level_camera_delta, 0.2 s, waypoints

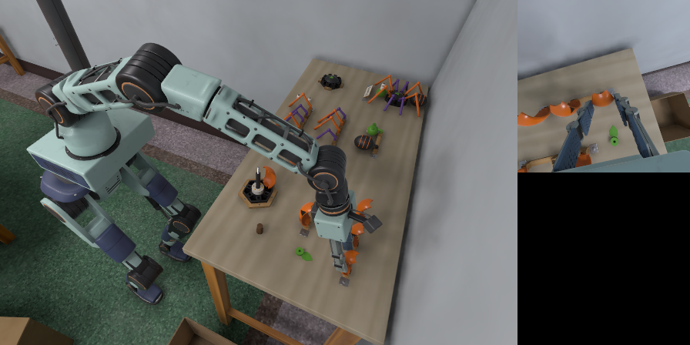R 214 677 319, 30 94 -15, -43 -1 -90, 48. Base. Camera 1569, 1 76 65, 100 -1 0

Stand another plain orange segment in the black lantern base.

R500500500500500500494
